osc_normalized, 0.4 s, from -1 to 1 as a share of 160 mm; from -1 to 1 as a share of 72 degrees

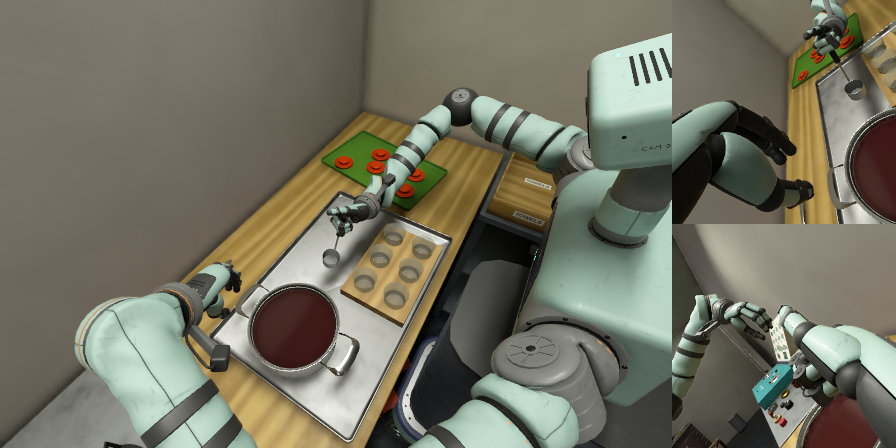R 443 117 254, -58 81 9, 81 58 10, 0, tips 54 80 67, 19 38 47, 4 38 45. L 521 358 308, 11 -14 -98, -37 91 -17, 27, tips 12 -19 105, 17 -58 105, 4 -59 105. Base. Camera 238 466 772, 36 -54 -76, -84 -54 -2

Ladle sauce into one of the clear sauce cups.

[-0.007, 0.014, 0.002, -0.001, 0.005, 0.006, 1.00, 0.000, 0.000, 0.000, 0.000, 0.000, 0.000, 0.000, 0.000, 0.000, 0.000, -0.002, 0.001, 0.000, 0.000, 0.000, 0.35, 0.000, 0.000, 0.000, 0.000, 0.000, 0.000, 0.000, 0.000, 0.000, 0.000, 0.000, 0.000]
